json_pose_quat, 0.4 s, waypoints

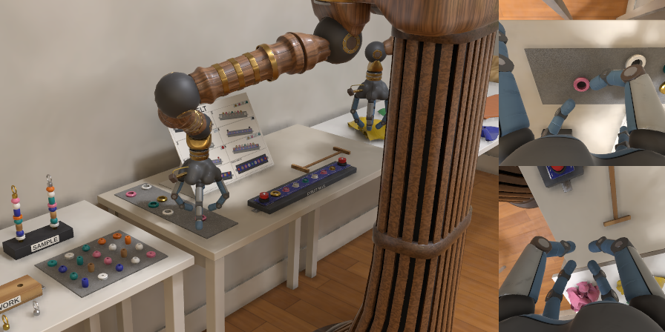R 318 -496 146, 0 0 -100, 37 -93 0, 42, tips 0 -31 179, 31 1 179, 0 31 179, -31 0 179. L 493 317 36, 0 0 -100, 78 62 0, 46, tips 0 33 163, 146 0 157, 0 -33 163, -146 0 158. Base. Camera -725 1727 942, 55 -75 -38, -81 -59 1
{"right": {"position": [0.318, -0.496, 0.146], "rotation": [0.002, 0.982, 0.189, 0.000], "gripper": 0.042, "thumb": [0.000, -0.031, 0.179], "index": [0.031, 0.001, 0.179], "middle": [0.000, 0.031, 0.179], "ring": [-0.031, 0.000, 0.179]}, "left": {"position": [0.493, 0.317, 0.036], "rotation": [0.001, 0.434, 0.901, -0.002], "gripper": 0.046, "thumb": [0.000, 0.033, 0.163], "index": [0.146, 0.000, 0.157], "middle": [0.000, -0.033, 0.163], "ring": [-0.146, 0.000, 0.158]}, "base": [0.000, 0.000, 0.000]}

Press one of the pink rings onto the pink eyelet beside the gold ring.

{"right": {"position": [0.317, -0.496, 0.147], "rotation": [-0.001, 0.982, 0.187, -0.001], "gripper": 0.041, "thumb": [0.000, -0.030, 0.178], "ring": [-0.030, 0.000, 0.179]}, "left": {"position": [0.492, 0.316, 0.030], "rotation": [0.000, 0.438, 0.899, 0.002], "index": [0.145, 0.000, 0.158], "ring": [-0.146, 0.000, 0.157]}}
